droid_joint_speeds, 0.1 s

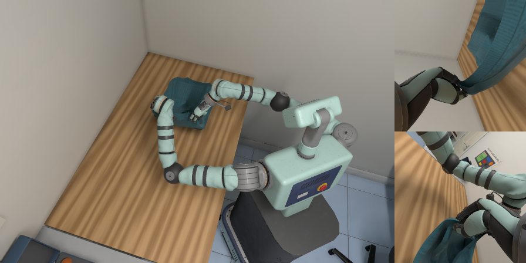R joints 108 -4 -50 49 111 -77 -15, 454 299 1018, 14 14 -98, -25 96 10, 1, tips 13 34 103, 17 48 105, 4 48 104. L joints 46 63 7 95 82 -102 6, 592 470 1018, 26 43 -87, -89 46 -4, 0, tips 13 -38 103, 19 -48 105, 4 -42 103. Torso joints 178. Base. Camera -231 634 2061, 50 -25 -83, -38 -92 5

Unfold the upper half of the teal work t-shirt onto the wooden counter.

[0.00, -0.02, 0.01, -0.06, 0.01, -0.01, -0.04, 1.00, 0.000, 0.000, 0.000, 0.000, 0.000, 0.000, 0.000, 0.000, 0.000, 0.02, -0.02, -0.02, -0.03, -0.02, 0.01, -0.01, 1.00, 0.000, 0.000, 0.000, 0.000, 0.000, 0.000, 0.000, 0.000, 0.000, 0.000, -0.022, 0.023, 0.00]
